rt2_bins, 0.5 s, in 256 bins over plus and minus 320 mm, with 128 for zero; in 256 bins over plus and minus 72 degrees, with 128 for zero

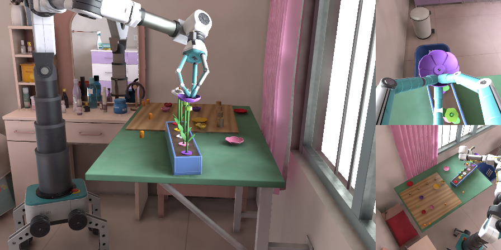R 432 -768 1026, -32 -59 -74, -57 74 -36, 2, tips 0 -6 199, 6 2 199, -9 6 199. Base. Camera 22 -1792 1253, 35 89 -28, 93 -36 2

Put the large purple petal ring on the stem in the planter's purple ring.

0 128 128 124 128 128 128 239 128 132 126 123 125 126 134 125 125 128 128 128
